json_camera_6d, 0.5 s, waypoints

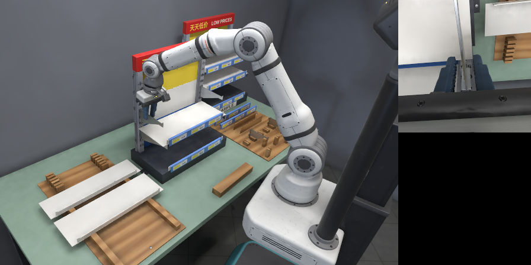R -201 -70 1245, -19 73 65, -69 37 -62, 23. Base. Camera 937, 8 -82 -57
{"arm": {"position": [-0.201, -0.070, 1.245], "rotation": [0.693, 0.573, -0.439, -0.695, 0.365, -0.620], "gripper": 0.023}, "base": [0.000, 0.000, 0.000]}

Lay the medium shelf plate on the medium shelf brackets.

{"arm": {"position": [-0.230, -0.039, 1.159], "rotation": [0.869, 0.449, -0.206, -0.431, 0.485, -0.761], "gripper": 0.030}, "base": [0.000, 0.000, 0.000]}
